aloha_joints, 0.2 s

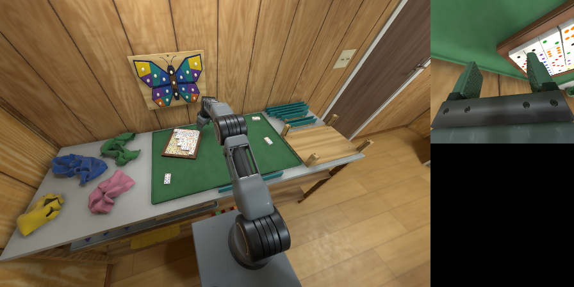R joints 1 59 54 12 57 133, 707 23 80, 19 17 -97, -66 76 0, 71. Torso joints 484. Base. Camera 15 144 689, 64 -19 -75, -28 -96 0
[0.014, 1.029, 0.936, 0.204, 0.994, 2.317, 0.75, 0.484, 0.000, 0.000, 0.000]

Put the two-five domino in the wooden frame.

[0.110, 1.060, 0.894, 0.261, 0.924, 2.346, 0.75, 0.483, 0.000, 0.000, 0.000]
